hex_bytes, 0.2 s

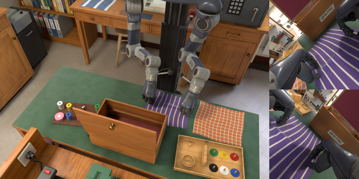R 83 1025 817, 0 100 -1, -17 -1 -99, 12, tips 15 20 125, 23 46 124, 7 48 125, -10 40 66, -21 39 59. L 259 1025 747, -1 100 -1, 54 1 84, 17, tips 15 -18 125, 24 -51 126, 6 -49 126, -10 -41 66, -21 -39 60. Base. Camera 1040, -1 75 67, 100 2 0

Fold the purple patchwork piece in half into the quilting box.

800800800800800800FFF80488F7D87E57BE7E67F37BE7E18008007D98097FF7D97FE804809800800800EE980C7987F57F47F67FF800800800800800800800800800800800800
